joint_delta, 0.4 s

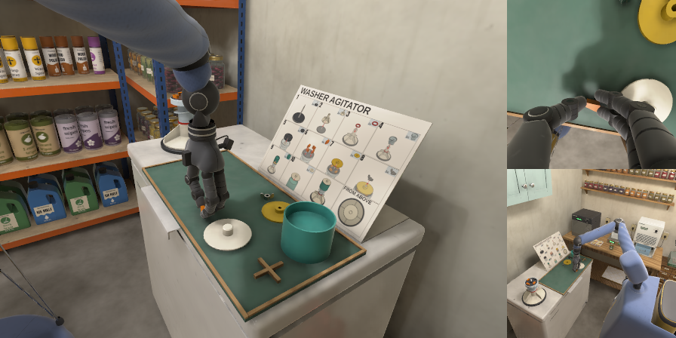R joints 126 49 -131 116 -68 14 -130, 684 -346 38, 0 1 -100, 19 -98 -1, 15, tips 0 -20 176, 15 14 177, -15 20 178. Torso joints 576. Base. Camera 462 -924 453, 47 76 -46, 86 -51 4

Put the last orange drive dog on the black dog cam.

R516452542486480549647485t500504499i500500500m500494499
